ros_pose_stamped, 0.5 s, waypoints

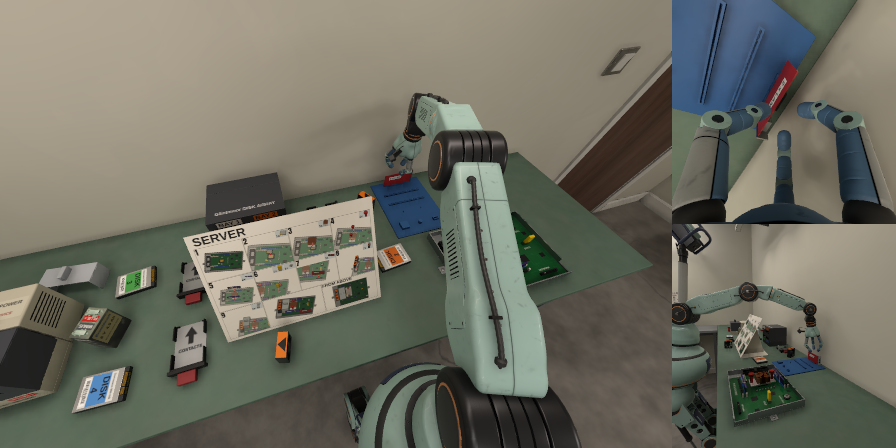R 687 -235 92, 21 0 -98, 98 1 21, 36, tips 0 -26 146, 22 13 146, -22 13 147. Base. Camera 42 190 695, 59 -17 -79, -27 -96 0
pose: {position: {x: 0.6874, y: -0.2350, z: 0.0921}, orientation: {x: 0.700, y: 0.706, z: 0.073, w: 0.073}}
gripper: {position: 0.0356}
thumb: {thumb_x: 0.0000, thumb_y: -0.0257, thumb_z: 0.1463}
index: {index_x: 0.0225, index_y: 0.0130, index_z: 0.1464}
middle: {middle_x: -0.0222, middle_y: 0.0131, middle_z: 0.1466}
base: {forward: 0.0000, left: 0.0000, turn_left: 0.000}

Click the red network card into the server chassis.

pose: {position: {x: 0.6890, y: -0.2338, z: 0.0696}, orientation: {x: 0.702, y: 0.705, z: 0.074, w: 0.075}}
thumb: {thumb_x: 0.0000, thumb_y: -0.0258, thumb_z: 0.1463}
index: {index_x: 0.0220, index_y: 0.0125, index_z: 0.1467}
middle: {middle_x: -0.0221, middle_y: 0.0133, middle_z: 0.1469}
base: {forward: 0.0000, left: 0.0002, turn_left: 0.000}
